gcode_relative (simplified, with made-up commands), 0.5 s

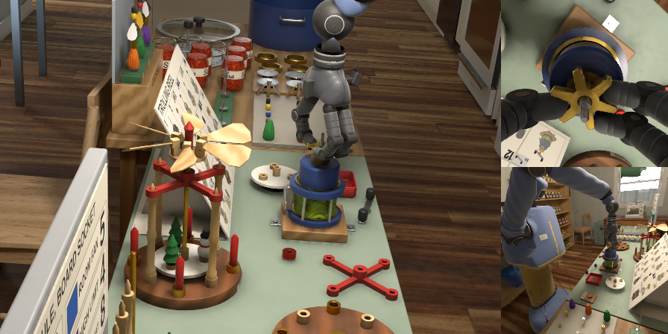R 664 91 167, 1 0 -100, -64 77 0, 24, tips 0 -26 159, 15 24 160, -15 18 160. Base. Camera 643 1600 807, 9 -91 -41, -99 -13 7

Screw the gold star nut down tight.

G91 G1 X0.7 Y-0.6 Z-0.1 A-0.3 B-0.1 C-5.0 S9.4
M100 (middle) 0.0 -0.7 -1.1
